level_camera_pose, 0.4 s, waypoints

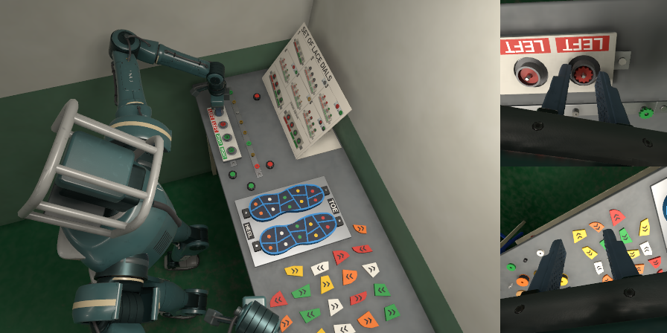R 32 845 26, 0 100 0, -4 0 100, 44. L -91 1118 827, 0 100 0, -4 0 100, 29. Base. Camera 1156, 3 89 46, 100 -3 0
R508711257500600500496500600044 L477780457500600500496500600029 B500500500

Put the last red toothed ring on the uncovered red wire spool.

L482771450500600500496500600044
